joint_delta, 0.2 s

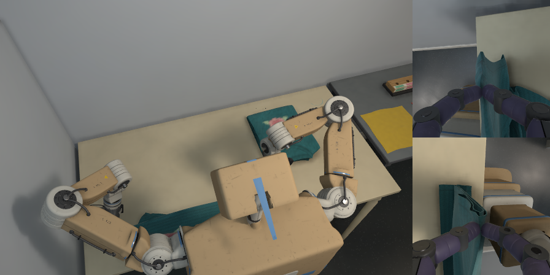R joints 117 27 -103 131 -70 30 15, 231 -183 239, -24 0 -97, -97 0 24, 0, tips 0 -9 144, 0 7 144. L joints 141 49 -145 129 -82 21 -31, 240 442 239, -23 26 -94, 97 -1 -24, 0, tips 0 9 144, 0 -6 143. Torso joints 535. Base. Camera -306 209 1409, 59 -15 -80, -28 -96 -3

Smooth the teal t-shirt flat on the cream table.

R491494484461491487461500t500524486i500467478 L478485499464516488487500t500477486i500532478 B500500500
